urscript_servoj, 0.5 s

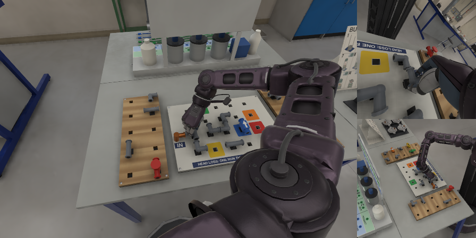R joints 67 81 -91 100 121 -68 -100, 339 -319 44, 1 -1 -100, -26 97 -2, 13, tips 13 20 105, 12 55 106, 5 37 60, -8 34 53, -18 33 48. Torso joints 646. Base. Head -40 52. Camera 109 -51 562, 48 -39 -78, -64 -77 0
servoj([1.1762, 1.4127, -1.5952, 1.7441, 2.1104, -1.1929, -1.7402])
rq_move(214)
set_thumb([0.013, 0.020, 0.105])
set_index([0.012, 0.055, 0.106])
set_middle([0.005, 0.037, 0.060])
set_ring([-0.008, 0.034, 0.053])
set_little([-0.018, 0.033, 0.048])
set_torso([0.646])
set_base([0.000, 0.000, 0.0000])
set_head([-0.6917, 0.9004])

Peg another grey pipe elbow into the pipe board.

servoj([1.1589, 1.4016, -1.6011, 1.7322, 2.1093, -1.1738, -1.7532])
rq_move(255)
set_thumb([0.013, 0.024, 0.104])
set_index([0.013, 0.052, 0.105])
set_base([0.000, 0.000, 0.0006])
